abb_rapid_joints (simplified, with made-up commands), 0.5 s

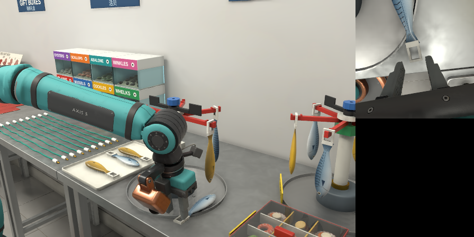R joints 43 4 101 8 73 108, 545 -419 54, 13 6 -99, 44 -90 0, 37. Base. Camera 239 -1063 528, 42 85 -31, 89 -45 -3
MoveAbsJ [43.5,3.7,100.7,7.9,72.6,108.4], v10, fine, tool0;
g_MoveTo 37.4;
Set_base [0.0,0.0,0.0];

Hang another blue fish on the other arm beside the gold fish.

MoveAbsJ [43.6,4.3,103.0,8.1,69.8,107.8], v50, fine, tool0;
